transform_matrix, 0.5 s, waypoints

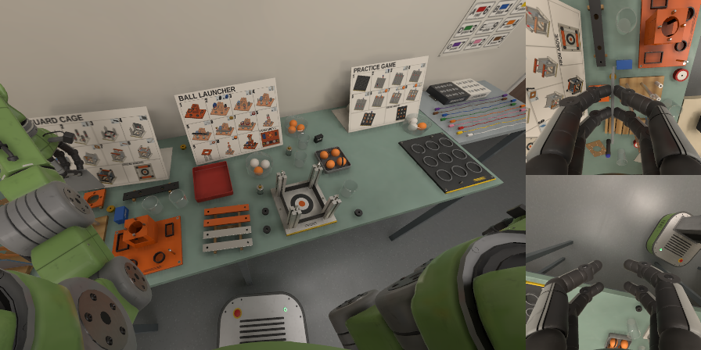R 229 -612 190, 0 0 -100, -47 88 0, 29, tips 19 -23 146, 18 23 147, -18 23 147, -18 -23 147. L 498 537 245, -1 1 -100, -99 -13 1, 0, tips 18 5 146, 18 -8 146, -18 -7 146, -18 6 145. Base. Camera 106 -5 728, 58 -4 -81, -6 -100 0
right matrix: -0.883 -0.469 -0.002 0.229 -0.469 0.883 0.000 -0.612 0.001 0.001 -1.000 0.190; gripper: 0.029; thumb: 0.019 -0.023 0.146; index: 0.018 0.023 0.147; middle: -0.018 0.023 0.147; ring: -0.018 -0.023 0.147
left matrix: 0.128 -0.992 -0.008 0.498 -0.992 -0.128 0.006 0.537 -0.007 0.007 -1.000 0.245; gripper: 0.000; thumb: 0.018 0.005 0.146; index: 0.018 -0.008 0.146; middle: -0.018 -0.007 0.146; ring: -0.018 0.006 0.145
base: 0.000 0.000 0.000

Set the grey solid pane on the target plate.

right matrix: -0.883 -0.469 -0.001 0.228 -0.469 0.883 0.001 -0.613 0.001 0.002 -1.000 0.191; gripper: 0.030; thumb: 0.018 -0.023 0.147; middle: -0.018 0.023 0.146
left matrix: 0.141 -0.990 -0.003 0.585 -0.990 -0.141 -0.004 0.375 0.004 0.003 -1.000 0.253; thumb: 0.018 -0.018 0.131; index: 0.018 0.025 0.125; middle: -0.018 0.024 0.125; ring: -0.018 -0.025 0.125
